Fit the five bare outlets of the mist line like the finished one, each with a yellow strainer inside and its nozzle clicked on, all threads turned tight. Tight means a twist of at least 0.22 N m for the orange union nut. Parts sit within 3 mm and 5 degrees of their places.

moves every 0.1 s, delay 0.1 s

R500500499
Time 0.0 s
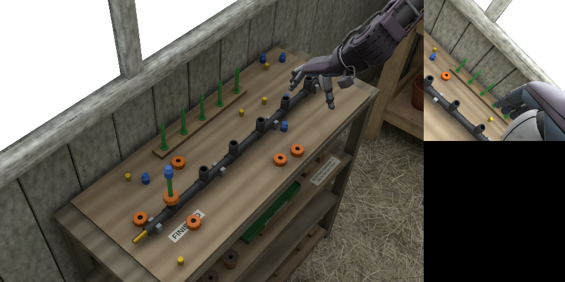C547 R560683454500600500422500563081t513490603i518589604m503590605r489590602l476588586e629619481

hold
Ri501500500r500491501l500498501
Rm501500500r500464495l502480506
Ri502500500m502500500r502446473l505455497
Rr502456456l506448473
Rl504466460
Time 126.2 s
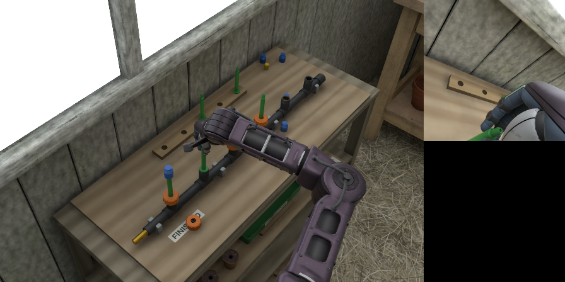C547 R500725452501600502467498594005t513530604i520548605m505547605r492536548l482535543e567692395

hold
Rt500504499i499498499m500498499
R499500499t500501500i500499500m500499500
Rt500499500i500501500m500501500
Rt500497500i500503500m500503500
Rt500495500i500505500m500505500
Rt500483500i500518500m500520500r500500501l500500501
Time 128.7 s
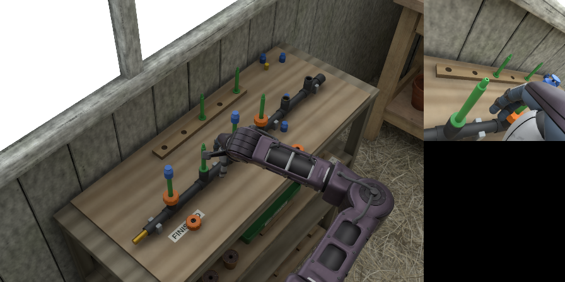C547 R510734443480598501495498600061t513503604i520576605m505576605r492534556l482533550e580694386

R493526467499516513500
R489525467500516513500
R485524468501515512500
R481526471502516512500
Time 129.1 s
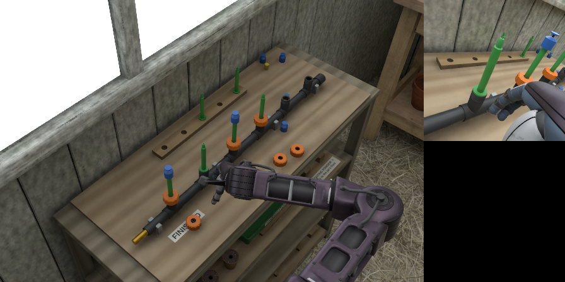C547 R506744430465593507517499599061t513503604i520576605m505576605r492534556l482533550e583695384

R479527475502515512500
R481525479502513511500
R484520481502510508500
R490512488
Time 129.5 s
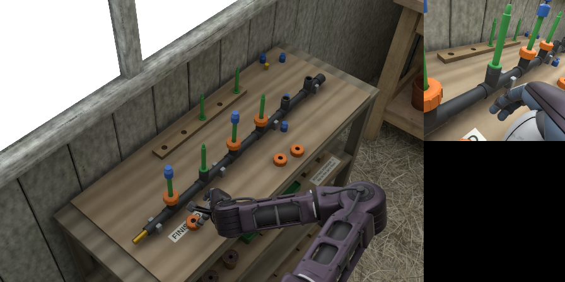C547 R499753422454587517534500594061t513503604i520576605m505576605r492534556l482533550e576698389

R495505494500502502500
hold
hold
hold
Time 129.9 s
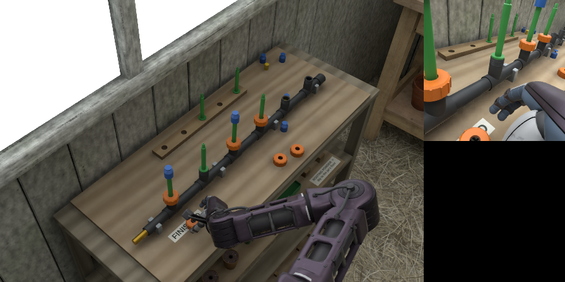C547 R498754421453586518535500594061t513503604i520576605m505576605r492534556l482533550e575698390

hold
R499500500
R499500501
R499500500500500499500
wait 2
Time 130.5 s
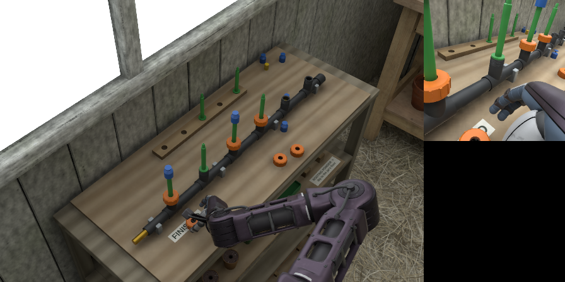C547 R498754421453587518535500594061t513503604i520576605m505576605r492534556l482533550e575698391

R496506501t500505500i500494500m500495500
R492513502
R490516502t500505500i500494500m500495500
R492513502t500505500i500495500m500495500
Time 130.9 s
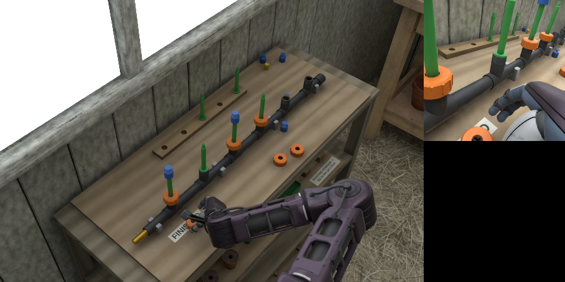C547 R496758422453587518535500594052t513507605i520571605m505572605r492534556l482533550e571699392

R495508500t500504500i500495500m500495500
Rt500504500i500495500m500495500
Rt500504500i500495500m500495500
Rt500504500i500495500m500495500
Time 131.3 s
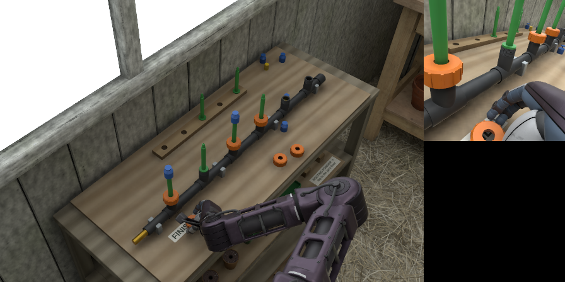C547 R495760422453587518535500594042t513511605i520565605m505567605r492534556l482533550e570700393

Rt500504500i500495500m500495500
Rt500504500i500495500m500495500
Rt500499500i499500500m500495500
Rm500498500
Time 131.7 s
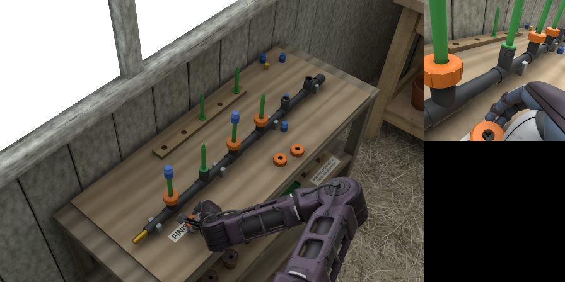C547 R495760422453587518535500594035t513514605i521560605m505561605r492534556l482533550e570700393

Rt500507499i499497499r500500499
R500497499t501514498i500494499m500497499r500500498l500500498
R500485501500498500500t501518497i500492499m500495498r500500497
R500471503500496500500t501516497m500493498
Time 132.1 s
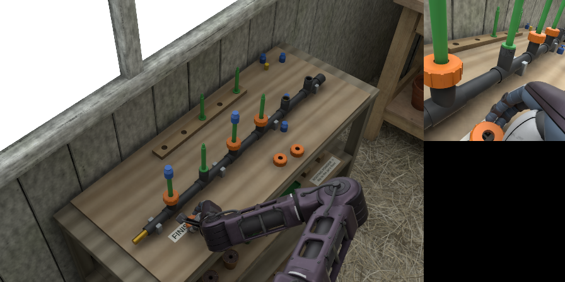C547 R495760422453587517535500594033t513515604i520560605m505561605r492534554l482533549e571700393

R502456506500492500500i499491498m499492497r500500498l500500498
R504448508500488500500r500500498
R506444511500486500500r500500498l501500498
R508444514500486500500
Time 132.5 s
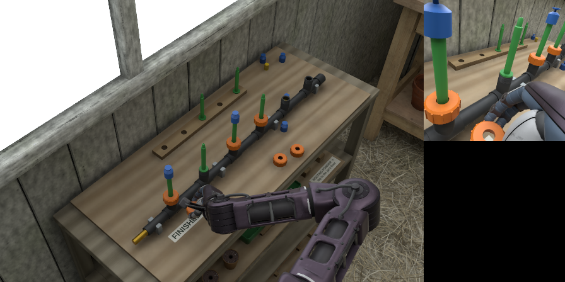C547 R496743425452587512524500597032t513515604i520560605m505560605r492534552l482533546e579695387

R511445517500486500500t501516497m500493498r500500498l500501498
R514447521501486500500
R517453527501486500500
R518460534500485500500r500501498l500501498
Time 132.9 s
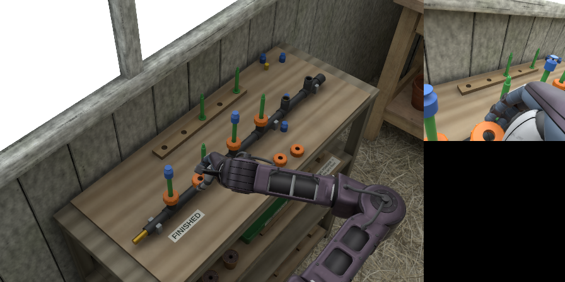C547 R500722432450587503505500600032t513515604i520560605m505560605r492534550l482534544e584694383

R511476540500486500500
R501490542500488500500
R491501536501491500500
R486504526501494500500r499501499
